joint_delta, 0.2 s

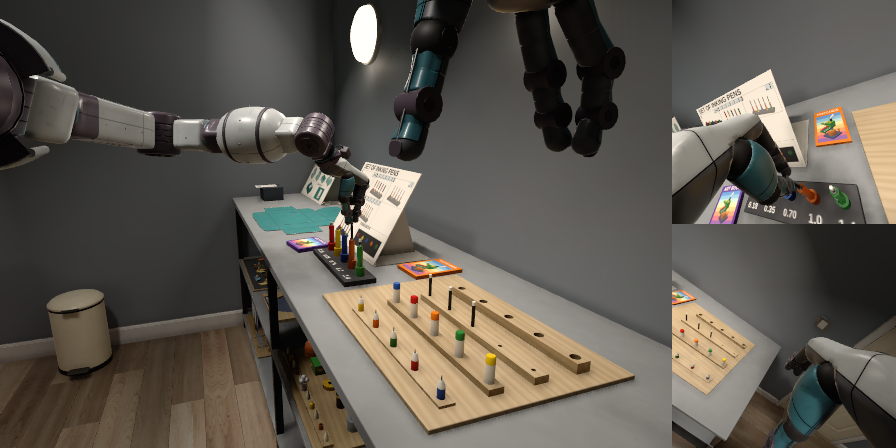R joints 42 108 -4 130 88 -61 43, 546 -408 406, 0 0 -100, 100 0 0, 119, tips 21 -14 152, 30 130 154, 6 130 155. L joints 95 61 -75 105 45 -77 72, 780 379 164, 1 2 -100, -90 -44 -2, 0, tips 21 -42 154, 25 -63 155, 9 -55 85. Torso joints 463. Base. Camera 323 -657 415, 36 90 -23, 93 -37 -2

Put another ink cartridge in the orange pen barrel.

L484497497495486513507500t502494498i500500499m500500500 B500500500
